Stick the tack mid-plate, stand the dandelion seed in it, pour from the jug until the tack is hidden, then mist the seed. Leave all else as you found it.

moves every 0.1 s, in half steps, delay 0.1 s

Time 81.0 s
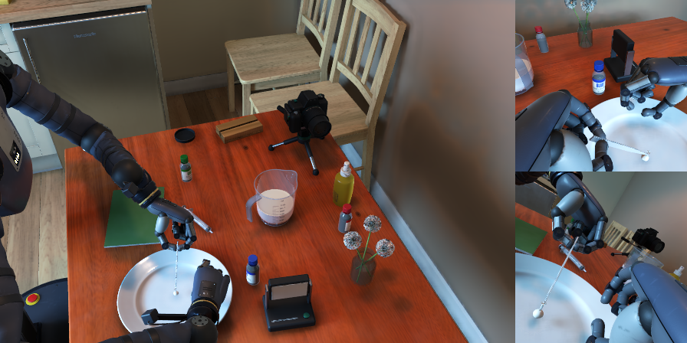C543 R468750419491587549519453586010t518529607i518565608m506544574r490540566l478540559e404696342 L453741437506580440401499488000t518462607i519450608m507455563r490457556l478458551e385728529

R478514497477520520500 L500508500
R479514495475520522500 L499506502
R479514495475522522500 L500504500
R479512495477522520500 L500502500
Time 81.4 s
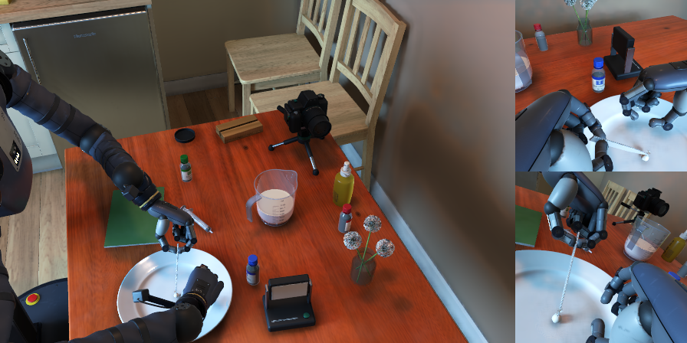C543 R463753417483592534539474588010t518529607i518565608m506544574r490540566l478540559e402688338 L453743437506580440401499488000t518462607i519450608m507455563r490457556l478458551e384729529

R479512495477520520500
R483512496480516518500
R489508498487512513500
R494504498491506506500
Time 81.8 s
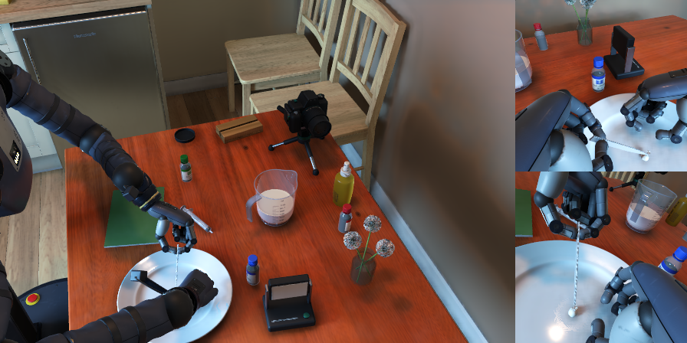C543 R458756416474594522554495584010t518529607i518565608m506544574r490540566l478540559e403684337 L453743437506580440401499488000t518462607i519450608m507455563r490457556l478458551e384729529

R496502499496502502500
hold
hold
R498502503
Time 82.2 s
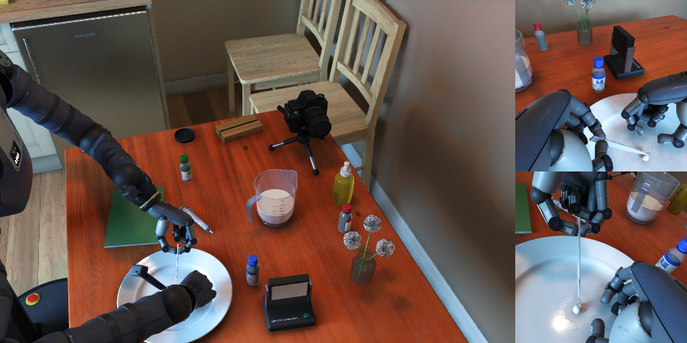C543 R457757415472594519556500583010t518529607i518565608m506544574r490540566l478540559e403684337 L453743437506580440401499488000t518462607i519450608m507455563r490457556l478458551e384729529

R494506506
R486510510
R482514512
R482516512
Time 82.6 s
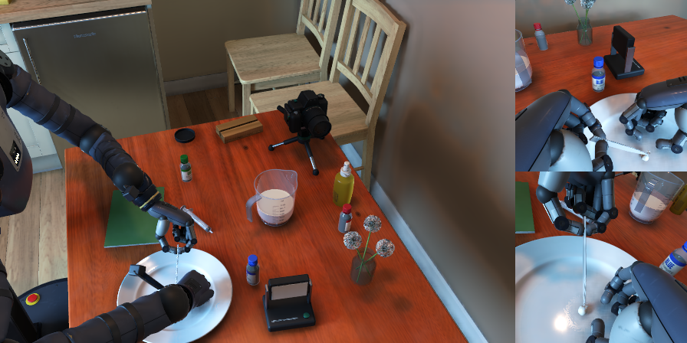C543 R455758417472594519556500583010t518529607i518565608m506544574r490540566l478540559e403684337 L453743437506580440401499488000t518462607i519450608m507455563r490457556l478458551e384729529

R485514512
R486508510
R490506508
R492504504
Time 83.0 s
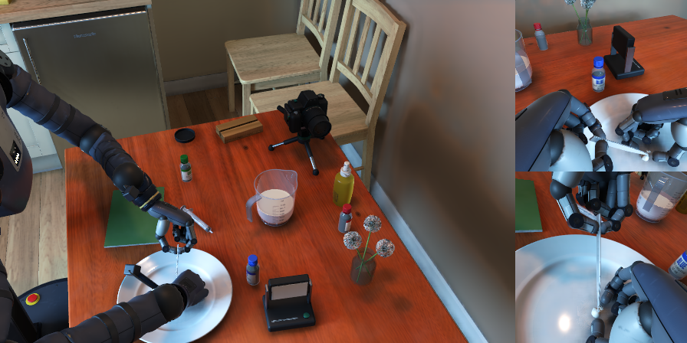C543 R452761419472594519556500583010t518529607i518565608m506544574r490540566l478540559e403685337 L453743437506580440401499488000t518462607i519450608m507455563r490457556l478458551e384729529

R495502504
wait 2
Rt500504500i500496500
Rt500505500i500495500
hold
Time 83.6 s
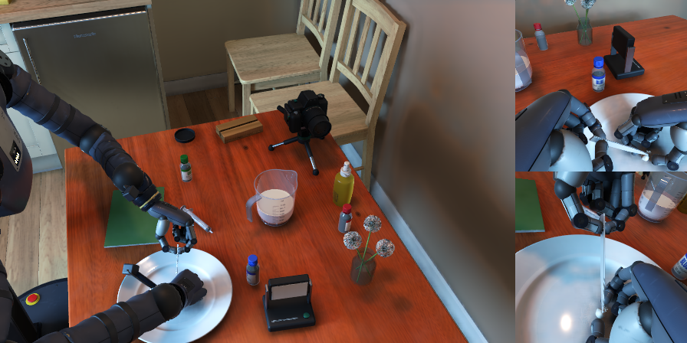C543 R451761420472594519556500583010t518529607i518564608m506544574r490540566l478540559e402685337 L453743437506580440401499488000t518462607i519450608m507455563r490457556l478458551e384729529

Ri501495500
Rt500502500i501495500
Ri501495500
Rt499502500i500495500
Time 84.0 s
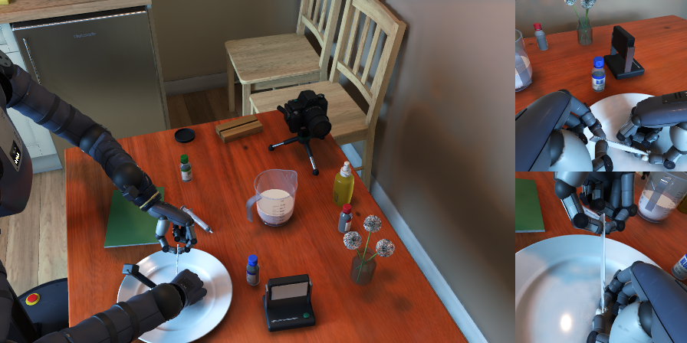C543 R451761420472594519556500583002t518534607i519558608m506544574r490540566l478540559e402685337 L453743437506580440401499488000t518462607i519450608m507455563r490457556l478458551e384729529

Rt499498500i500495500
Rt500500499i500499499
Rt500501499i500498498m500500497r500501498l500500498
R498502499t500503499i500497498r500500497
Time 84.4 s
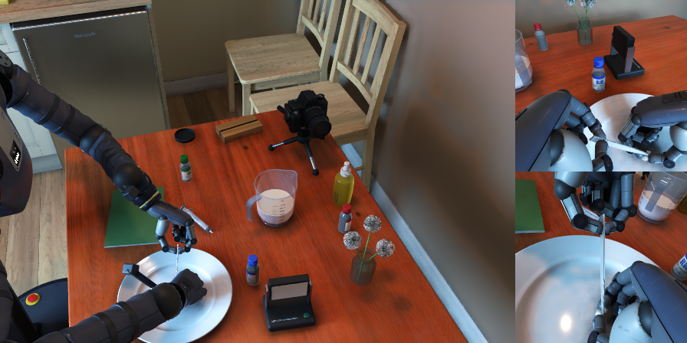C543 R451761420472594519556500583001t517533607i519555609m506544574r490540566l478540559e402685337 L453743437506580440401499488000t518462607i519450608m507455563r490457556l478458551e384729529

Rm500500497l501500497
Rm500500497r500500497
Rl500500498
Rm500500498
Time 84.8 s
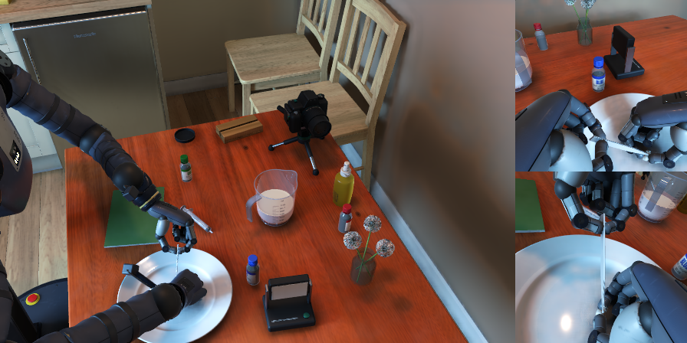C543 R451761420472594519556500583001t517534606i519555608m506544571r490540563l479540556e402685337 L453743437506580440401499488000t518462607i519450608m507455563r490457556l478458551e384729529

hold
hold
hold
hold
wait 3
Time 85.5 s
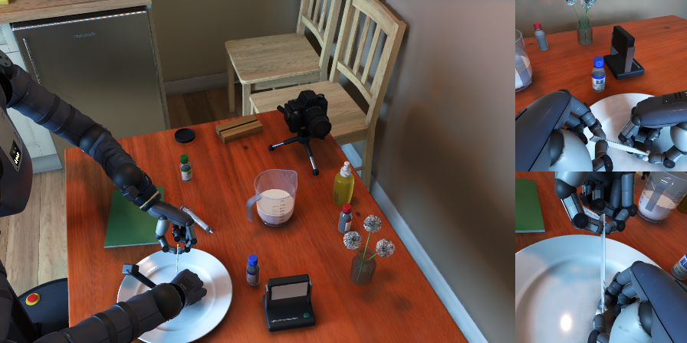C543 R451761420472594519556500583000t517534606i519555608m506544569r490540561l478540555e402685337 L453743437506580440401499488000t518462607i519450608m507455563r490457556l478458551e384729529

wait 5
L500496500
L500492500
L500490500
L500490500
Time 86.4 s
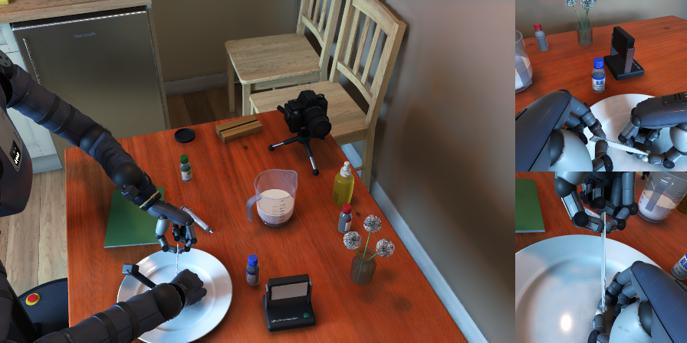C543 R451761420472594519556500583000t517534606i519555608m506544569r490540561l478540555e402685337 L453743437506580440401499488000t518462607i519450608m507455563r490457556l478458551e384729529

L499490502
L499488504
L500488510
L501484520
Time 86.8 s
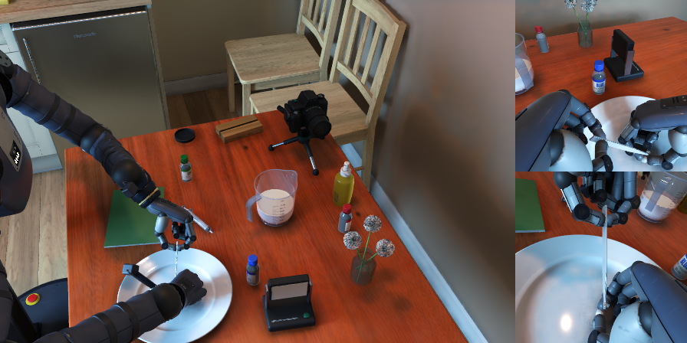C543 R451761420472594519556500583000t517534606i519555608m506544569r490540561l478540555e402685337 L453740437506580440401499488000t518462607i519450608m507455563r490457556l478458551e385728529

L501482530
L504482534
L505482532
L502486526
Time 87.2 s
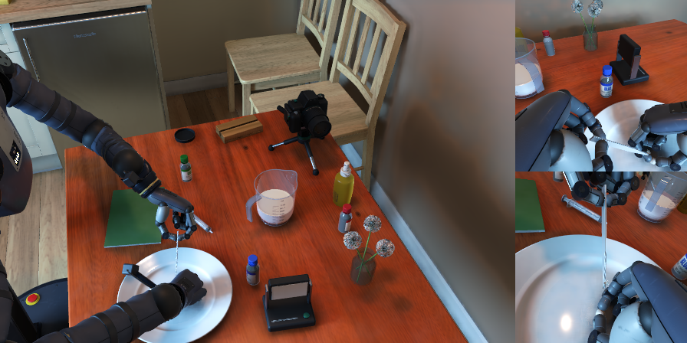C543 R451761420472594519556500583000t517534606i519555608m506544569r490540561l478540555e402685337 L453737443506580440401499488000t518462607i519450608m507455563r490457556l478458551e385727533

L500490517e505490518
L500494510e507492512
hold
hold
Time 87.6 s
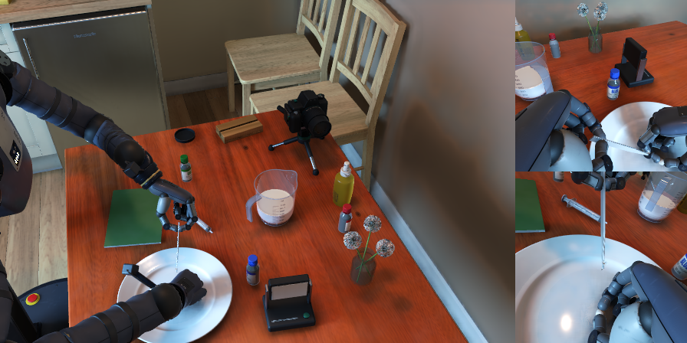C543 R451761420472594519556500583000t517534606i519555608m506544569r490540561l478540555e402685337 L453734447506580440401499488000t518462607i519450608m507455563r490457556l478458551e385726537

hold
R499498502
R499494502
R500488500
R500484500
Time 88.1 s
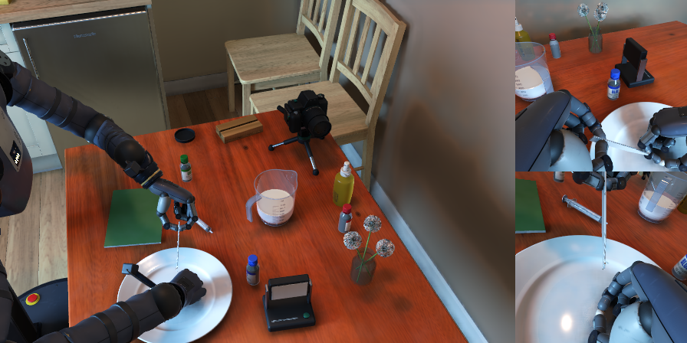C543 R451761420472594519556500583000t517534606i519555608m506544569r490540561l478540555e402685337 L453734447506580440401499488000t518462607i519450608m507455563r490457556l478458551e386726537

R500490500
R500498500
R500508500
R500512500
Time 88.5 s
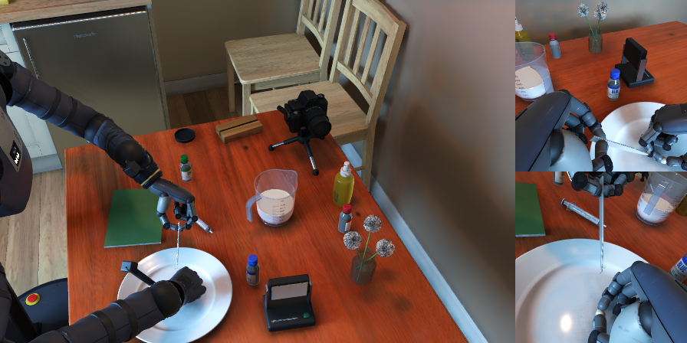C543 R451759420472594519556500583000t517534606i519555608m506544569r490540561l478540555e402684336 L453734447506580440401499488000t518462607i519450608m507455563r490457556l478458551e385726537

R500512500
R500508500
R499504502
hold
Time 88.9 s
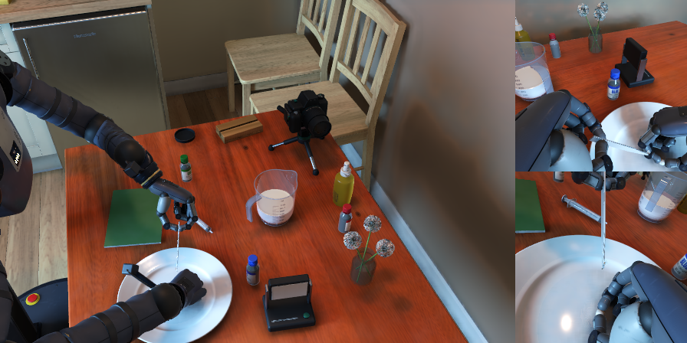C543 R451761420472594519556500583000t517534606i519555608m506544569r490540561l478540555e402685337 L453734447506580440401499488000t518462607i519450608m507455563r490457556l478458551e385726537

hold
Rt500501499i500499499
Rt501500500i500499500
Rt500498500i500502500
